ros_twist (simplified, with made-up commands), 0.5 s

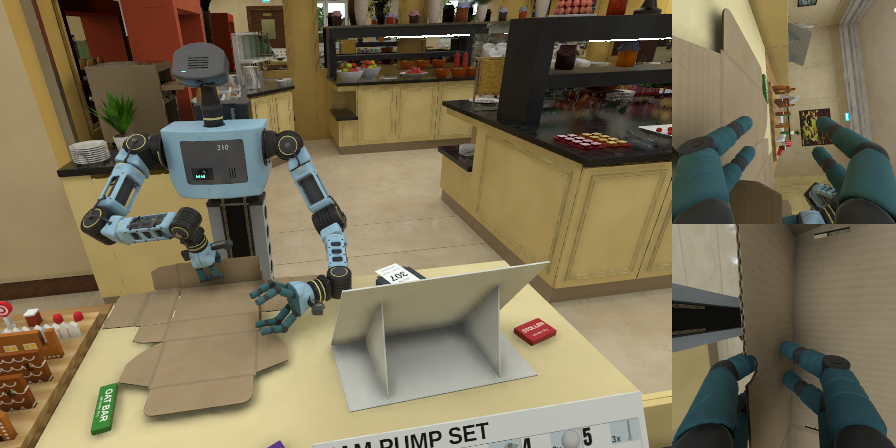R 334 8 835, -32 12 -94, 94 13 -30, 0, tips 18 -11 129, 19 3 129, -19 5 129, -19 -8 129. L 590 185 887, 50 -87 -1, -8 -6 100, 65, tips 19 41 131, 19 -41 131, -19 -40 131, -19 40 131. Base. Camera 1369 351 1491, -90 2 -44, 4 100 -3

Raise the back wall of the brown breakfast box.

right_twist: {linear: {x: 0.000, y: 0.000, z: 0.000}, angular: {x: 0.00, y: 0.00, z: 0.00}}
right_gripper: {position: 0.000}
right_thumb: {thumb_x: 0.000, thumb_y: 0.000, thumb_z: 0.000}
right_index: {index_x: 0.000, index_y: 0.000, index_z: 0.000}
right_middle: {middle_x: 0.000, middle_y: 0.000, middle_z: 0.000}
right_ring: {ring_x: 0.000, ring_y: 0.000, ring_z: 0.000}
left_twist: {linear: {x: -0.071, y: -0.026, z: 0.047}, angular: {x: 0.07, y: -0.58, z: -0.21}}
left_gripper: {position: 0.065}
left_thumb: {thumb_x: 0.000, thumb_y: 0.000, thumb_z: 0.000}
left_index: {index_x: 0.000, index_y: 0.000, index_z: 0.000}
left_middle: {middle_x: 0.000, middle_y: 0.000, middle_z: 0.000}
left_ring: {ring_x: 0.000, ring_y: 0.000, ring_z: 0.000}
cmd_vel: {linear: {x: 0.000, y: 0.000}, angular: {z: 0.000}}
